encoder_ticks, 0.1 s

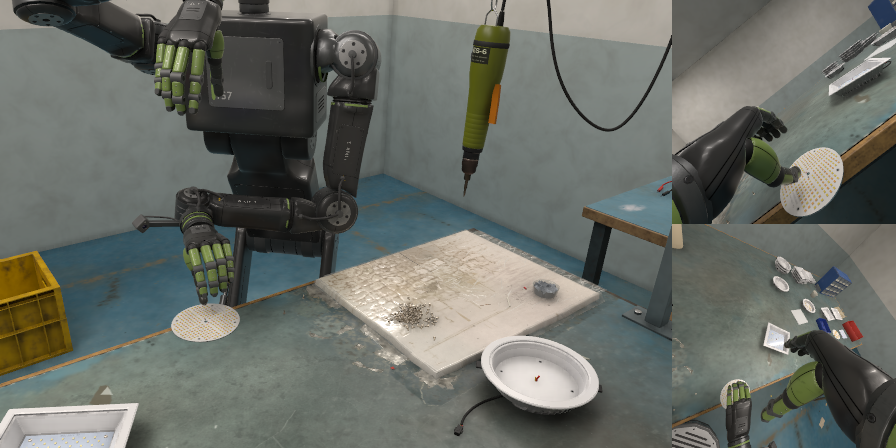R joints 112 11 -78 102 -103 102 -91, 424 43 406, 0 0 -100, 100 0 0, 96, tips 15 -12 123, 21 106 124, 4 106 125, -13 107 122, -28 104 102. L joints 14 -1 -67 92 -66 -101 83, 424 16 60, 55 34 -76, -65 -39 -65, 58, tips 15 -11 124, 21 -84 125, 4 -84 125, -12 -84 122, -27 -86 109. Torso joints 461. Camera 1239 382 591, -90 -15 -41, -17 99 2
3323,2168,1163,3211,880,3209,1009,96,15,-12,123,21,106,124,4,106,125,-13,107,122,-28,104,102,2213,2031,1288,3098,1296,898,2992,58,15,-11,124,21,-84,125,4,-84,125,-12,-84,122,-27,-86,109,461

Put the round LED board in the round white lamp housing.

3323,2168,1162,3210,880,3208,1008,96,15,-12,123,21,106,124,4,106,125,-13,107,122,-28,104,102,2194,2030,1216,3061,1212,878,3037,53,15,-14,124,21,-81,125,4,-81,125,-12,-81,122,-28,-83,109,461
